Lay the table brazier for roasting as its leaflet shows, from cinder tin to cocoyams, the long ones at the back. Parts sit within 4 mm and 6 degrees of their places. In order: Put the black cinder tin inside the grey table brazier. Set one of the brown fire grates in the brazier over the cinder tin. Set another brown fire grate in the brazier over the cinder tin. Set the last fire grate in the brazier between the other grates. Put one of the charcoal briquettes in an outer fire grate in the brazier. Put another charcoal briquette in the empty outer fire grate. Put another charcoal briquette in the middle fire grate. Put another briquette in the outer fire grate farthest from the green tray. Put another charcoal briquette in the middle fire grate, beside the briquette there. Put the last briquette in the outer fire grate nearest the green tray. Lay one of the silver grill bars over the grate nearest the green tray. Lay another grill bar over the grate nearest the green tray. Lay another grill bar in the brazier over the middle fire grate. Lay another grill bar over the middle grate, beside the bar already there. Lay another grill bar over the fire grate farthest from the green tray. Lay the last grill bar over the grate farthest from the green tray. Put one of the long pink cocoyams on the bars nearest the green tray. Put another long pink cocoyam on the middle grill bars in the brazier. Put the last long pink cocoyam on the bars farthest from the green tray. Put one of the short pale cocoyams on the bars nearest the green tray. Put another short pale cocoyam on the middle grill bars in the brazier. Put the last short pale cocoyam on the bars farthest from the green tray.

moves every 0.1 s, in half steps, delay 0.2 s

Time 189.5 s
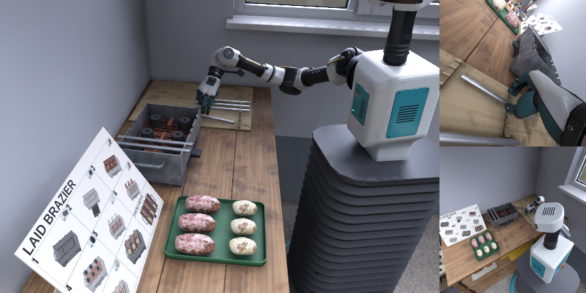C535 R496677572481598495473490404023t515528625i523566626m506565625r490540566l479539560e585648588

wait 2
R504514500
R504530500501498503500
R505538498
R503530499
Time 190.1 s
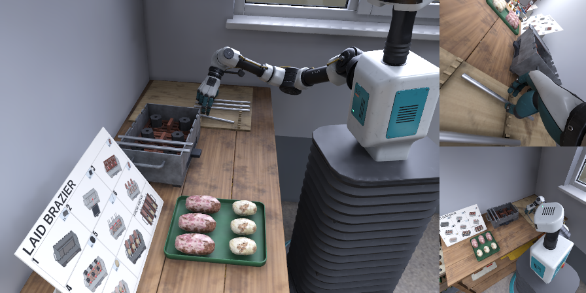C535 R496678572481598495473490404023t515528625i523566626m506565625r490540566l479539560e586649587

R503516499
hold
hold
hold
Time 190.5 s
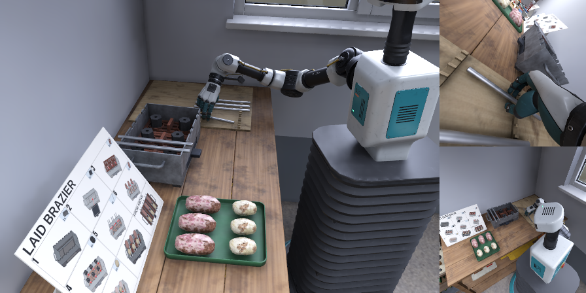C535 R496684572480598495474490404022t515528624i523566626m506565625r490540566l479539560e587650587

hold
hold
Rt500505500i500494500m500496500
hold
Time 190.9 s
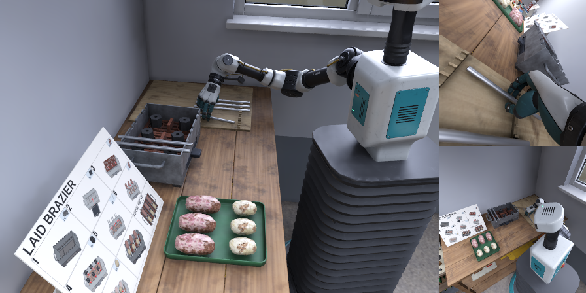C535 R496684572480598495474490404022t515528624i523566626m506565625r490540566l479539560e587650586

Rt500505500i500494500m500496500
Rt501505500i500494500m500496500
Rt501505500i500494500m500496500
Rt501505500i500499499m500495500
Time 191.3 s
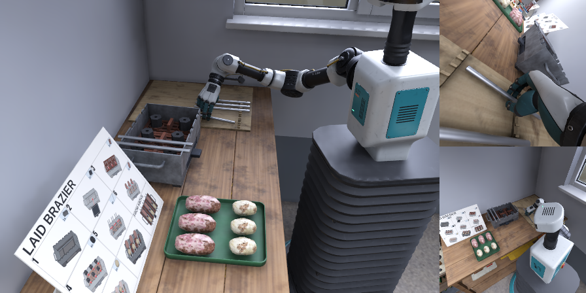C535 R496684572480598495474490404010t515534625i524558626m506560625r490540566l479539560e587650586

Rt501503499i500497499m500499500
Rt501508497i499495498m500498498r500501499l500501499
Rt502513495i499492497m500496497r500500497l500500497
Rt502514495m500495497l501500497
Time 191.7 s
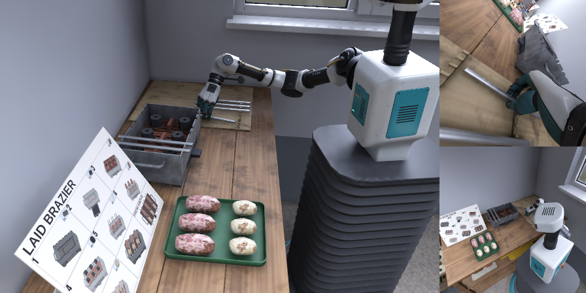C535 R496684572480598495474490404008t515535625i524557626m506559625r490540566l479539560e587650586

R503490497i499492498r500500497l501500497
R503476497r500500497l501501497
R499454493m499494498r500500497
R491430485r500500497l500500498
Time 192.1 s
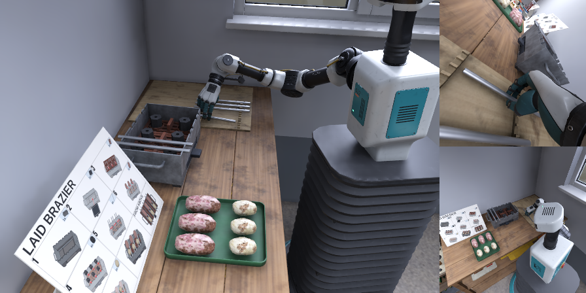C535 R497683572481598495474490404007t515536624i525557626m507559625r490540562l479539556e587650587

R479412469502498501500r500501497l500500498
R465402450
R454400434503500499500
R449402428503502497500i498493497r500501498l500501498
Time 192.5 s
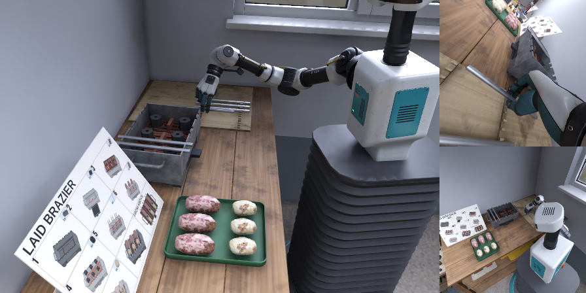C535 R493669567480598495475490404007t515536624i525556626m506559625r490540559l479540553e580648584

R448404423505502498500
R447410420506504496500
R449424412506506496500r500501499l500501499
R450444400506506496500
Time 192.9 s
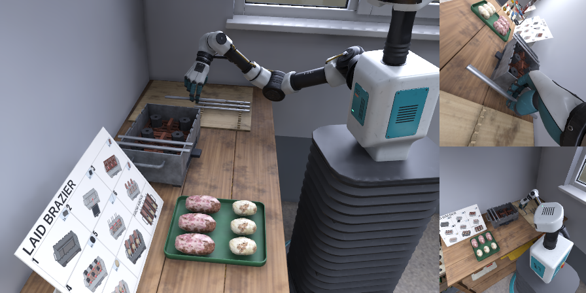C535 R481650552483598499472494404006t515536624i524556626m506558625r490541557l478541551e561646567

R451468387505500498500
R454484380505496498500
R457494379505490498500
R459500380503488499500
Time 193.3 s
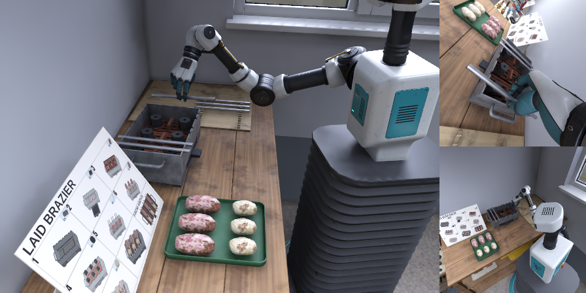C535 R471645531485599502472498404006t515536624i524556626m506558625r490542556l478542551e548640545

R458506381503486499500
R458510381503486499500
R466514393503486499500
R475518417502490501500
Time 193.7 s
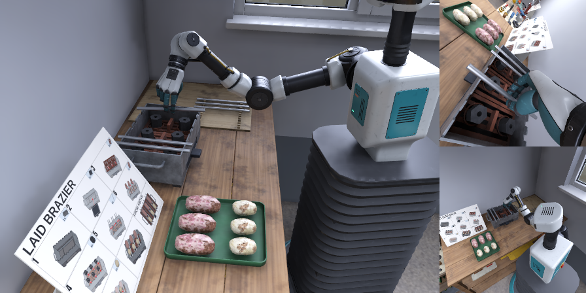C535 R464647511487599502480500402006t515536624i524556626m506558625r490542556l478542551e542632526

R486516448499494502500
R493506475
hold
R503496499
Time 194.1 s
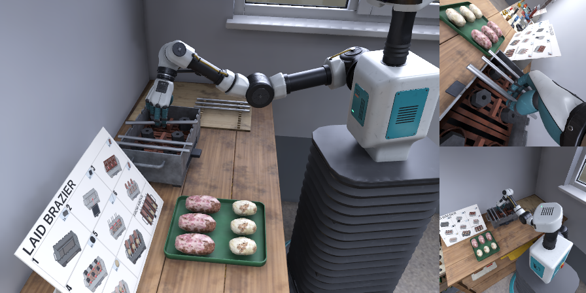C535 R459650499487599502485500401006t515536624i524556626m506558625r490542556l478542551e541627519

hold
hold
hold
R503502497502502505500
